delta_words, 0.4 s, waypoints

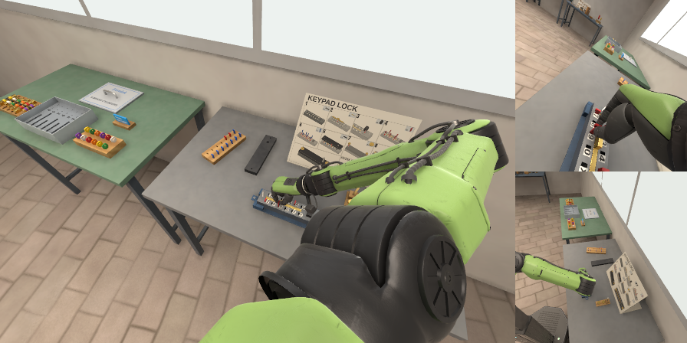R 77 671 397, -7 100 3, -86 -8 50, 0, tips 15 38 124, 16 53 125, 6 45 65, -10 43 57. Base. Head -46 52. Camera 748, 0 78 62, 100 0 0

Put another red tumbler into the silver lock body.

R down 6 tipaway 0t501506498i501493497r500500500 B500500500
